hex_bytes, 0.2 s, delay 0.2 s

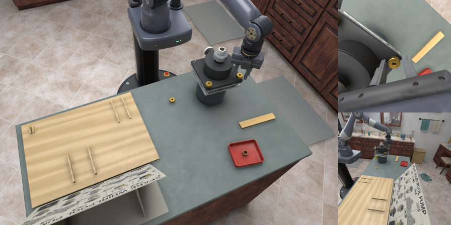R 311 745 680, 0 100 0, 96 0 -28, 34. Base. Camera 1782, 3 83 55, 100 -3 0

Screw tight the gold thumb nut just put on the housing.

8017F37FB8047FE517FF0800800800
